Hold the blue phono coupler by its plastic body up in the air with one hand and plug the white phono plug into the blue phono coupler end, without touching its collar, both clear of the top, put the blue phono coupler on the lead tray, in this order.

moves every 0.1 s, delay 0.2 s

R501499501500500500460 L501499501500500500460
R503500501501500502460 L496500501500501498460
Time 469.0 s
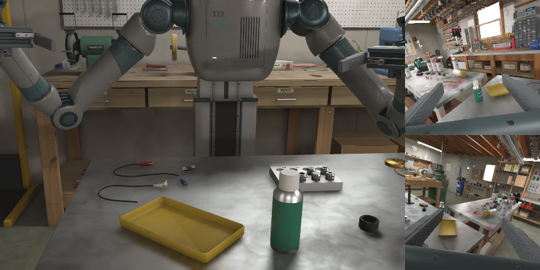C517 R400520481562507422422494438128e387580581 L585530464433507426427503568128e652583572

R507502501502500504460 L489502502500503495460
R514508500504499510460 L475507503501507488460
R523514499507499516460 L458513503502511480460
R530520498509498521460 L446517504502515474475
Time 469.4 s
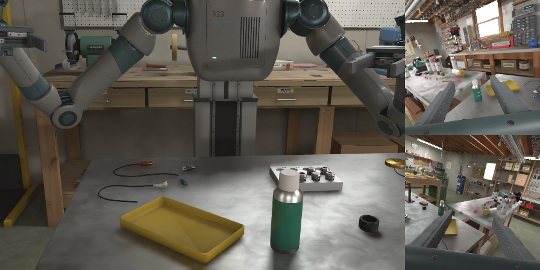C517 R402521480562510422422493438074e386579581 L583531464432509428428506569063e652582571

R532523498511497524500 L440521504502518472500
R532527498511495525500 L438523506502520472500
R531527499511495525500 L438524506502522472500
R531528500512494524500 L439525507502524473500
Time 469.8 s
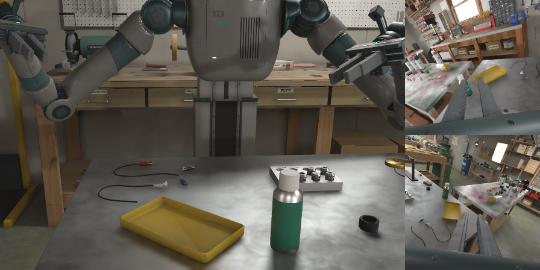C517 R411528479559531425426482435020e381573583 L565536465426530440444522580024e653575558

R530529501512493524500 L440526507502525474500
R529530501513492524500 L441527507502526475500e459473438
R528530501513492523500 L442528507502527476500
R526529502512491522500 L445527507503527478500
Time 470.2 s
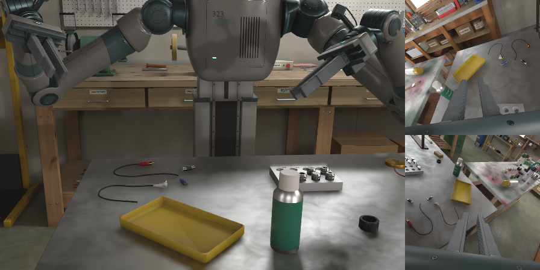C517 R420537478552556435437473427020e372561581 L545545466425553460475532591024e646565537

R524529502512491521500 L448527508503527480500
R521526503511491519500 L453525507503526483500
R517523503510493516500e488441476 L461522507503523487500
R513519504509494513500e497465473 L467519506502519490500
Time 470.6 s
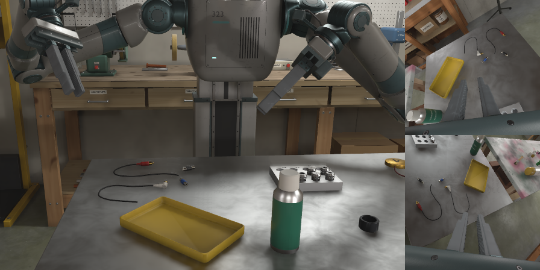C517 R429547478541576449452470417020e364542576 L527554468432572484511531594024e631557519

R511517503508495511500e506495468 L471516505502517491500
R512519503509493511500e517521457 L469518505502518491500
R516524502511491514500e526535445 L463524506504523490500
R519529502513489516500e532531438 L456530506505527489500
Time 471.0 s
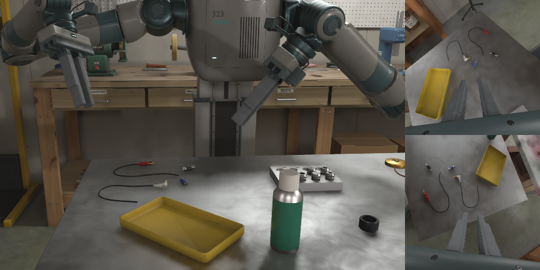C517 R433554479531586460462473411020e361528568 L516561469440580501535526590024e618552510

R520532502515488518500e531518438 L453534506507531489500
R518533503516488519500e529505442 L453536507507532489500
R516533504517487518500e526497448 L455538508508533491500
R512532505516488517500e524494455 L460538508508530492500e419472490
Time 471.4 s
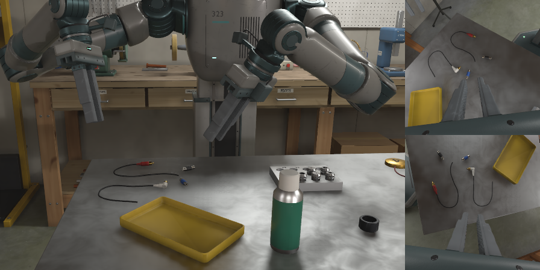C517 R438564479519595477477482404020e370537550 L501571471453585523564514576024e600547503

R509529505514489514500e520493464 L469537507508525494500e428474495
R505524504511492510500e514494475 L479532505505518496500e445478498
R504518503e507494486 L489525503503510498500e465487501
R503512503503498503500e503496494 L495516501e483493501
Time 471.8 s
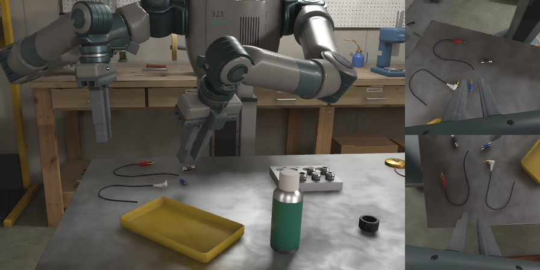C517 R442575480504600496492496400020e377535535 L489583473472585544586501552024e574539499

L499509501e492496500
hold
hold
hold
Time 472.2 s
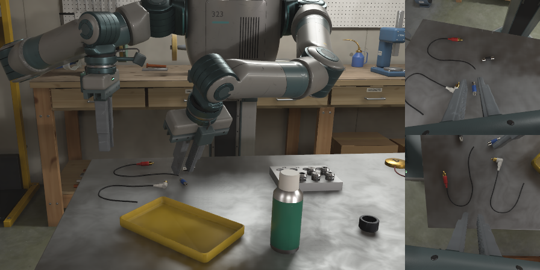C517 R442579481500600500495500400020e379534532 L487589473476585548589499546024e566536499

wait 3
L501498502
R501498502 L502497502
hold
hold
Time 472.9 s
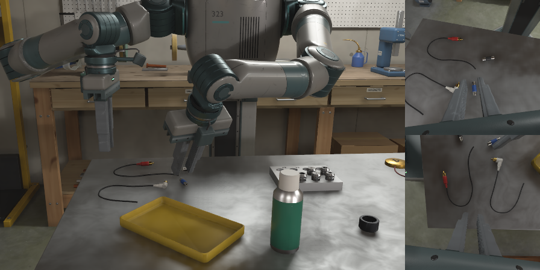C517 R442579481500600500495500400020e379534532 L487589473476585547589499546024e566536499

R501498501
L501499502
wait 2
L501501501500501501500
L501504501499502501500
L501508501
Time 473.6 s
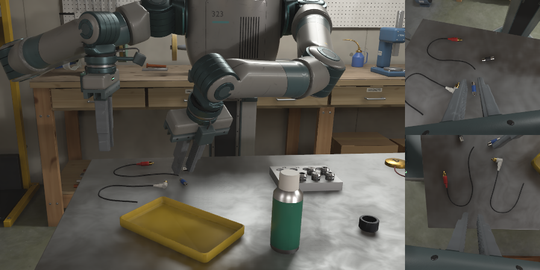C517 R442579481500600500495500400020e379533532 L487589473476585547589499546024e567536499

L501511501499502500500
L501512501
L501512501
L502509501
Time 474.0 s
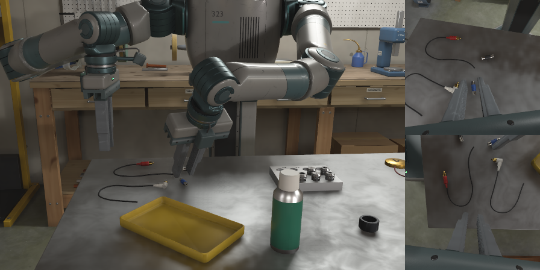C517 R442579481500600500495500400020e379533532 L487591473476585547589500545024e566537499

L502507501
hold
hold
hold
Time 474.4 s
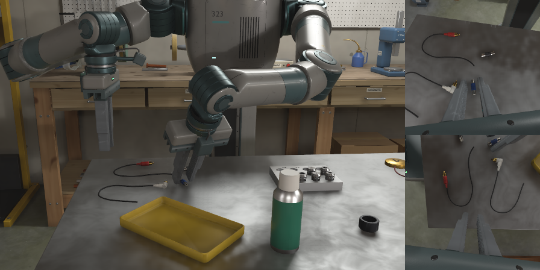C517 R442579481500600500495500400020e379533532 L487595473476585547590500544024e565538500

L501499502
hold
hold
L501499501500500500476
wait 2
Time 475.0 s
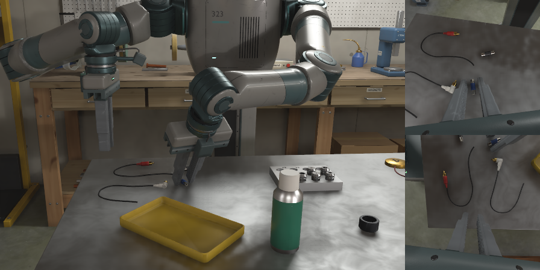C517 R442579481500600500495500400020e379533532 L487595473477585547590500544024e565538500

hold
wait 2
L501493501
L502487501500499500500
L502482499502492499500
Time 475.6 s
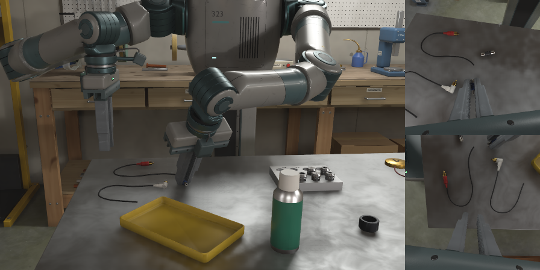C517 R442579481500600500495500400020e379533532 L487595473477585547590500544009e565538500

L502481498503484498500
L502480496506476498500
L502480494508470497500
L503480492510467497500
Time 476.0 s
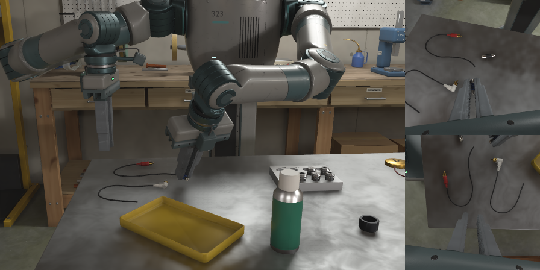C517 R442579481500600500495500400020e379533532 L487591472474585547586498550009e567537499

L504481491511467497500
L504481490512467497500
L505482489512467498500
L505483489514467498500
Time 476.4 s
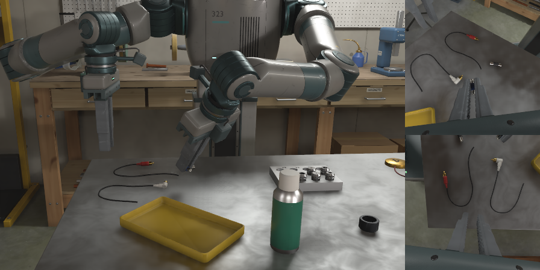C517 R443579481500600500495500400020e379533532 L488585470462582543564490576009e576538499

R502499501 L506483488515467498500
R508500498e504497493 L507483487516468499500e519509503
R516501494e509494485 L507484486517469499500
R532504486e519491472 L507485486518469500500
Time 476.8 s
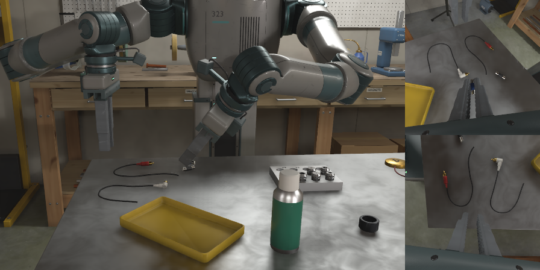C517 R443579481500600500495500400020e379533532 L489580466449577539532475591009e584540499

R547508479e529491461 L507486486519470500500
R556512474e538494455 L508486485519470501500
R558516473e543501456 L509486485520471501500
R552518476e541509464 L509486485521472502500
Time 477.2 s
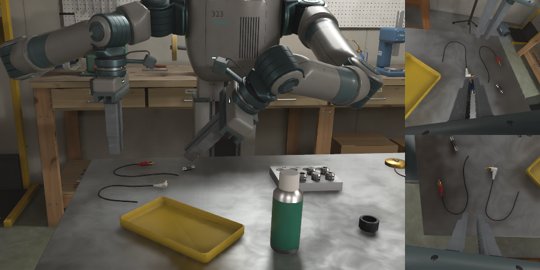C517 R451581477500600500495500400020e384531525 L491575461437570533500457590009e591543500

R543518481 L508487486522473502500
R529516488 L507488487520476502500
R517514494 L506490489517480502500
R508508498 L505492491512486502500
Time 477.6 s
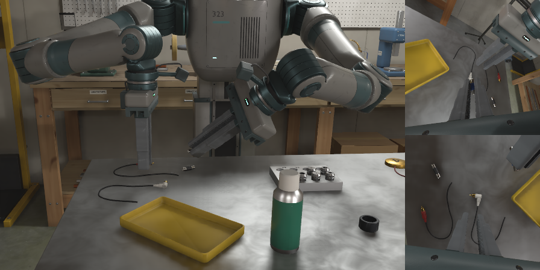C517 R467586468500600501495501400020e397532512 L493571456427563527474438574009e597545502

R504504500 L505494493507492501500
L504496496503496501500
hold
L502498500
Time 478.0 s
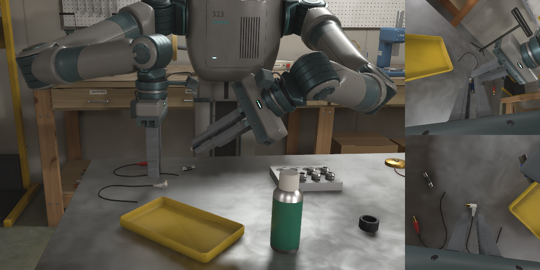C517 R472590467500600500495500400020e400535510 L495569452421557522463427557009e600547503

hold
L501498501500500500500
hold
R501500501
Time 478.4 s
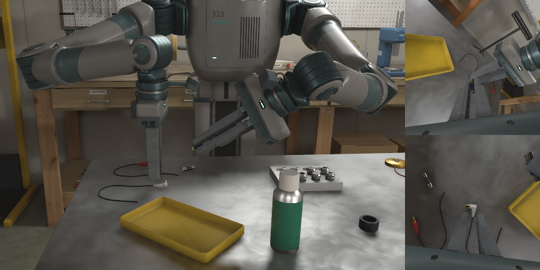C517 R472590467500600500495500400020e400535510 L496568451421557522462426556009e600547503

R502503500
R502507500
R503511500
R502512501
R502512501
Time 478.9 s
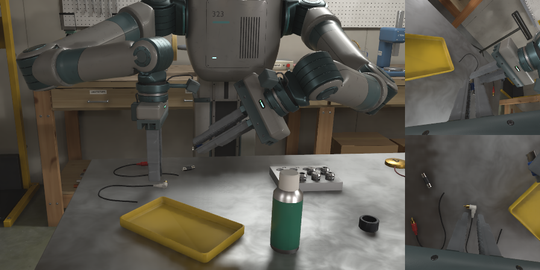C517 R472591466500600500495500400020e400535510 L495568451421557522462426555009e600547503

R501510501 L501499502
R501508501
hold
hold
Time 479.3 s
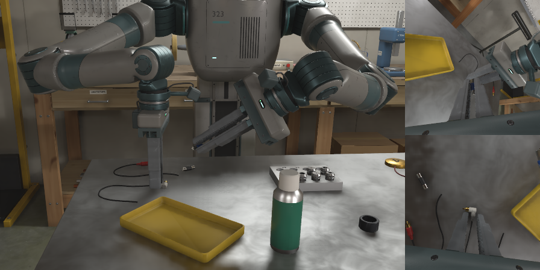C517 R472596466500600500495500400020e401537511 L495568451421557522462426556009e600547503

hold
hold
R501499501500499500481
hold
hold
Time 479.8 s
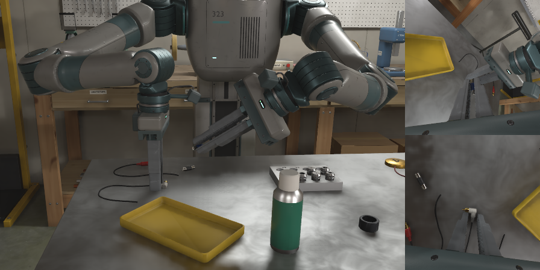C517 R472597466500600500495500400019e401538511 L495568451421557522462426555009e600547503

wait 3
R501494501
R501489500499502499500
R502482497496507497500
R503478494492514493500
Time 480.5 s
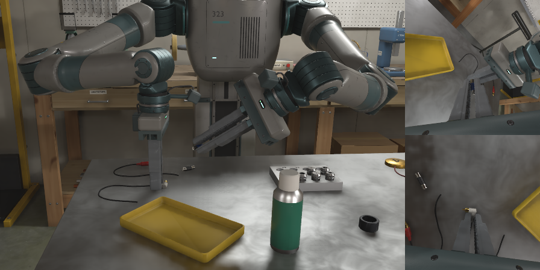C517 R472597466500600500496500400009e401538511 L495568451421557522462426555009e600547503

R505474489488521489500
R507472486486526486500
R508471482485528483500
R510472479485529481500
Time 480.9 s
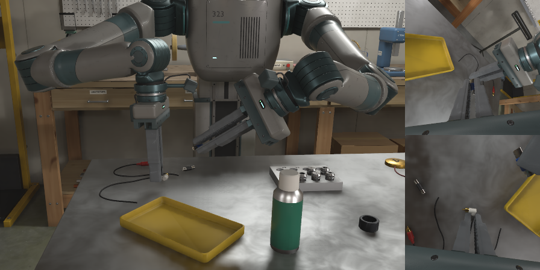C517 R473591464506600493483494402009e398536513 L495568451421557522462426555009e600547503

R511473477486529479500
R513474476487529478500
R514475475488528476500
R516476476489526476500
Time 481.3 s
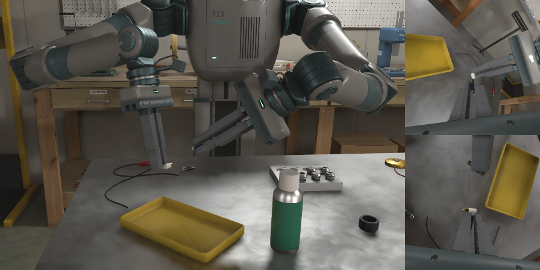C517 R476582458519594473451485414009e392537518 L495568451421557522462426555009e600547503

R517480480491522477500
R516484485493518480500
R515489492495513486500
R512493498497508491500
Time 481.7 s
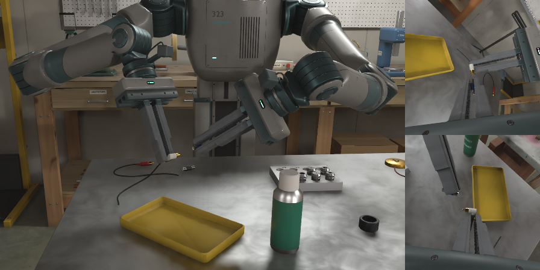C517 R480575450531583454425492434009e390542523 L495568451421557522462426555009e600547503

R508496501
hold
hold
hold
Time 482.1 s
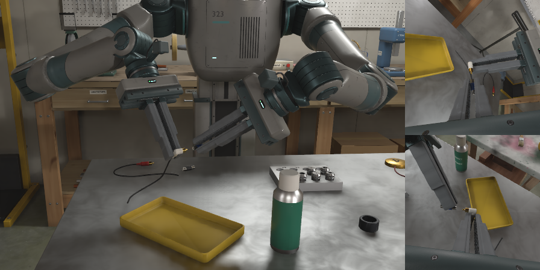C517 R484572448536577447417500444009e390545524 L495568451421557522462426555009e600547503

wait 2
R503499502
R504500503
R506500504
R506500505
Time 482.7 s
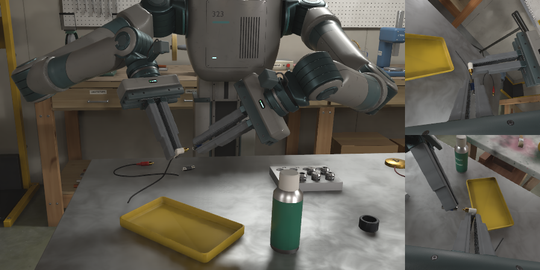C517 R484572448536577447417500444009e390545524 L495568451421557522462426555009e600547503

R506499505
R505499504
R505499504
R505499504
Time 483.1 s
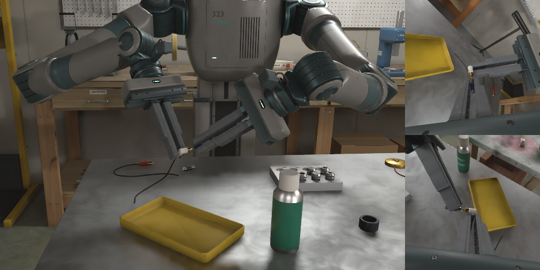C517 R486573449536577447417500444009e391546524 L495568451421557522462426555009e600547503

R506499505
R507499506
R509499506500500499500
R510499507500499499500
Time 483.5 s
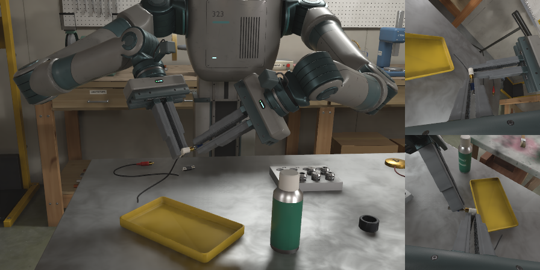C517 R487573450536577447417500444009e392547523 L496568451421557522462426555009e600547503

R511499508
R511499508
R511499508501498499500
R511499508
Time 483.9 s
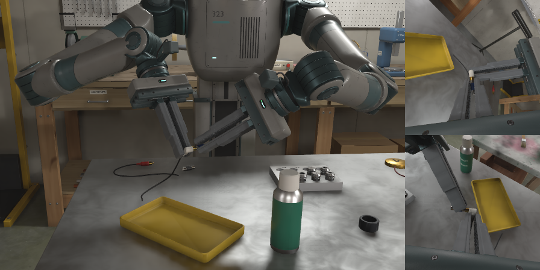C517 R489573451536576446417500445009e393547523 L496568452421557523462426555009e600547503

R511499508
R511499508
hold
hold
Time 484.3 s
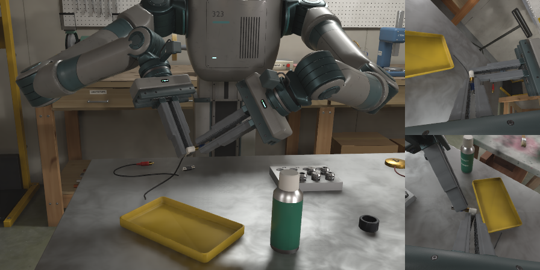C517 R490573452535577446416500446009e394548522 L497568452422558524462426555009e600546503

hold
R511498507
R511498508500495498500
R512498508
R510499508
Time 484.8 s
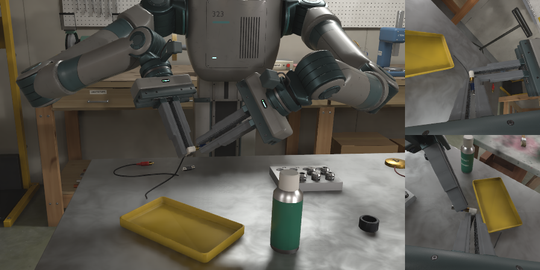C517 R490573452535577446416500446009e394548522 L497568452422558524462426555009e600546503

R510499507501496499500
hold
hold
hold
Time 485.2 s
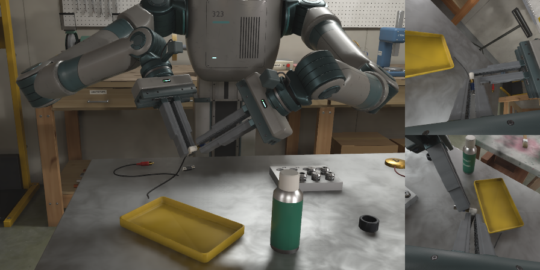C517 R491573452536576446417500445009e394548522 L497568452422558524462426555009e601546503

R504498503500497499500
R500498500500498499500
R496498498
R494499497500500499500
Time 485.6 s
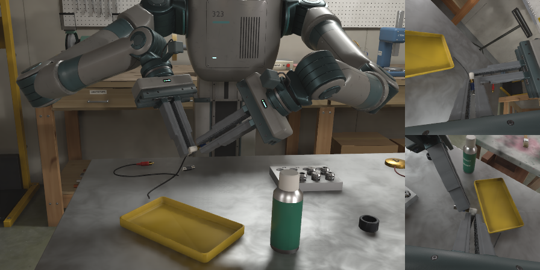C517 R491573452536577447417500444009e394548522 L497568452422558524462426555009e601546503

hold
R497499498
hold
hold
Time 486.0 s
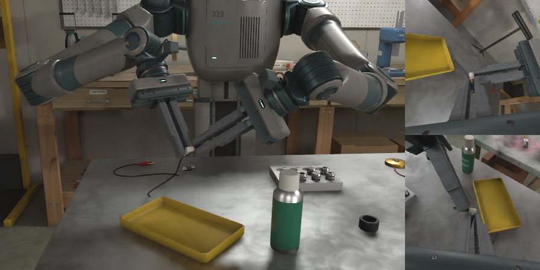C517 R489573451537576447417501444009e393548523 L495568451421557522462426556009e600547503

hold
R501499501
R502499502 L502499502501501500514
hold
hold
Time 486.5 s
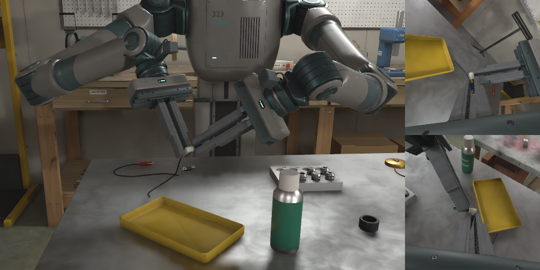C517 R489573451537576447417501444009e393547523 L495568451421557521462426556010e600547503

hold
hold
hold
L507495500
L514490499499499499500
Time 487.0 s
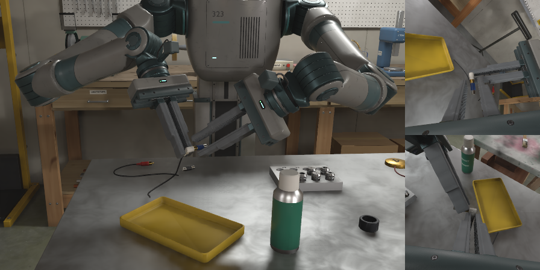C517 R489573451537576447417501444009e393548523 L495568451421557523462425555023e600547503

L526483497497498497500
R501498500 L536478496495496493500
R501499497501500501500 L541477496493494489500
R500499491503501502500 L541478497490492485500
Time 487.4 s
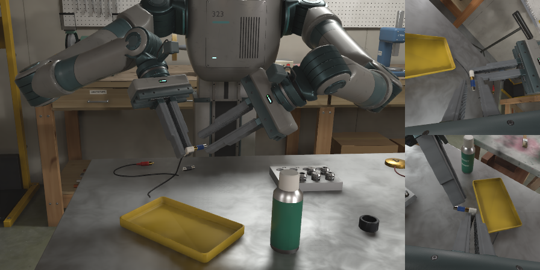C517 R489573451537576447417501444009e393548523 L500565450422558520460427556023e603545503

R497502481508502505500 L540481499489491483500
R494505471515504507500 L540481500488491482500
R492509462521506510500 L540482501488491482500
R491513457525508513500 L540482502488491482500
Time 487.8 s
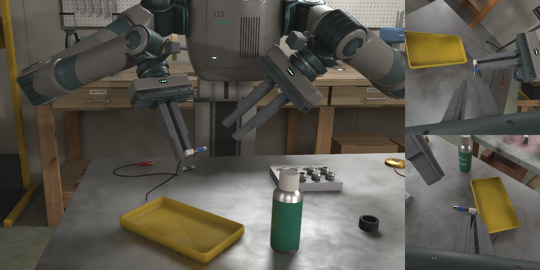C517 R489573447534580450416501445009e395547520 L513559449431572507444441559023e615537503

R490517457526509515500 L540482503489491482500
R490521459526510515500 L539482504489491483500
R491526465525510515500 L535484505490492484500
R492531471523509515500 L530486505491493487500
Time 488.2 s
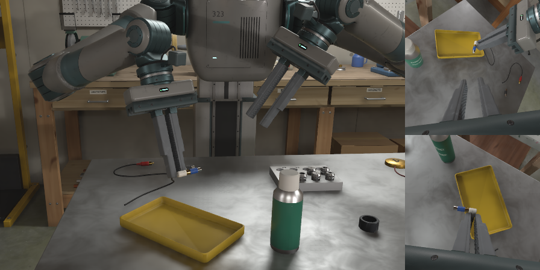C517 R486577435521593469413504452009e409541506 L524554449445583492430459559023e625527504

R493532480517507513500 L523489504494495490500
R495530487511505510500 L516492503496496493500
R496523493506503506500
R497517497
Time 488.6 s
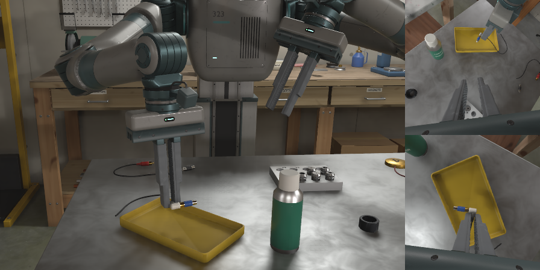C517 R483588424503600497407502462009e429535494 L535549450460589478420478556023e630519505

R498511499
R499508500
R500505501
R501503501
